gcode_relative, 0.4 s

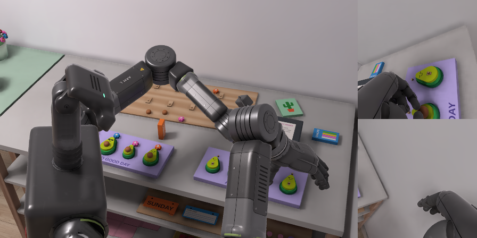R 519 -177 328, 0 0 -100, 100 0 0, 96, tips 15 -12 123, 21 106 124, 4 106 125, -13 107 122, -28 104 102. L 588 104 52, 0 0 -100, -100 4 0, 0, tips 17 -35 107, 19 -54 109, 6 -43 74, -10 -40 66, -21 -39 59. Base. Camera 173 -760 1034, 14 76 -63, 98 -21 -3

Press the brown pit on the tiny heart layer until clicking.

T2 G91 G1 X0.1 Y0.3 Z-3.1 A0.0 B0.0 C0.0 S0.2
T2 M100 (thumb) 0.5 -4.2 -0.9
